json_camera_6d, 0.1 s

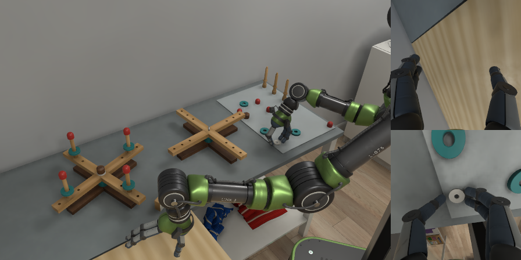R 352 44 1586, -1 79 62, 89 -27 36, 35, tips 0 -28 145, 12 25 146, -12 24 146. L -113 323 1016, -53 70 48, 84 36 40, 126, tips 0 75 145, 12 -74 147, -12 -74 147. Base. Camera 1033, 1 -79 -62
{"right": {"position": [0.352, 0.044, 1.586], "rotation": [-0.449, -0.556, 0.700, 0.894, -0.272, 0.357], "gripper": 0.035, "thumb": [0.000, -0.028, 0.145], "index": [0.012, 0.025, 0.146], "middle": [-0.012, 0.024, 0.146]}, "left": {"position": [-0.113, 0.323, 1.016], "rotation": [-0.107, -0.614, 0.782, 0.841, 0.364, 0.400], "gripper": 0.126, "thumb": [0.000, 0.075, 0.145], "index": [0.012, -0.074, 0.147], "middle": [-0.012, -0.074, 0.147]}, "base": [0.000, 0.000, 0.000]}

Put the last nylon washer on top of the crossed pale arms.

{"right": {"position": [0.353, 0.045, 1.586], "rotation": [-0.449, -0.555, 0.700, 0.894, -0.272, 0.357], "gripper": 0.040, "thumb": [0.000, -0.028, 0.145], "index": [0.012, 0.028, 0.147], "middle": [-0.012, 0.029, 0.147]}, "left": {"position": [-0.113, 0.323, 1.016], "rotation": [-0.107, -0.614, 0.782, 0.841, 0.364, 0.401], "gripper": 0.126, "thumb": [0.000, 0.075, 0.145], "index": [0.012, -0.074, 0.147], "middle": [-0.012, -0.074, 0.147]}, "base": [0.000, 0.000, 0.000]}
